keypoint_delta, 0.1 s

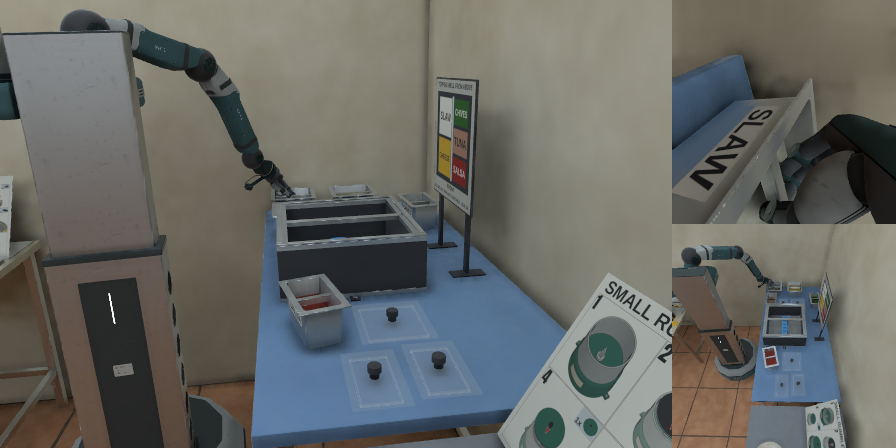R -182 472 1850, 65 76 0, -7 5 100, 6, tips 15 35 124, 23 55 126, 7 56 125. Base. Camera 1326, -1 30 95, 100 4 0

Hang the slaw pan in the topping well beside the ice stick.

R501495499498501506499500495t503521493i498489495m499488494 B500500500
